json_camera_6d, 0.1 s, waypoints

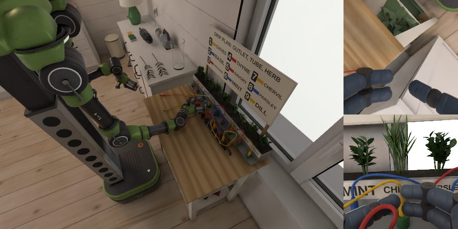R 212 -83 1039, 91 -40 13, 38 66 -65, 0, tips 0 -9 130, 12 8 131, -12 8 131. L -264 -177 1180, 57 55 61, -72 -4 70, 17, tips 0 18 130, 12 -17 130, -12 -17 130. Base. Camera 1608, -9 -64 -77
{"right": {"position": [0.212, -0.083, 1.039], "rotation": [-0.175, -0.638, -0.750, 0.383, 0.657, -0.649], "gripper": 0.000, "thumb": [0.000, -0.009, 0.130], "index": [0.012, 0.008, 0.131], "middle": [-0.012, 0.008, 0.131]}, "left": {"position": [-0.264, -0.177, 1.180], "rotation": [-0.408, 0.835, -0.368, -0.715, -0.042, 0.698], "gripper": 0.017, "thumb": [0.000, 0.018, 0.130], "index": [0.012, -0.017, 0.130], "middle": [-0.012, -0.017, 0.130]}, "base": [0.000, 0.000, 0.000]}

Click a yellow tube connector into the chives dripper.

{"right": {"position": [0.179, -0.093, 1.011], "rotation": [-0.054, -0.660, -0.749, 0.465, 0.647, -0.604], "gripper": 0.000, "thumb": [0.000, -0.003, 0.129], "index": [0.012, 0.003, 0.131], "middle": [-0.012, 0.003, 0.131]}, "left": {"position": [-0.264, -0.177, 1.179], "rotation": [-0.408, 0.835, -0.368, -0.715, -0.042, 0.698], "gripper": 0.018, "thumb": [0.000, 0.018, 0.129], "index": [0.012, -0.017, 0.130], "middle": [-0.012, -0.017, 0.130]}, "base": [0.000, 0.001, 0.000]}
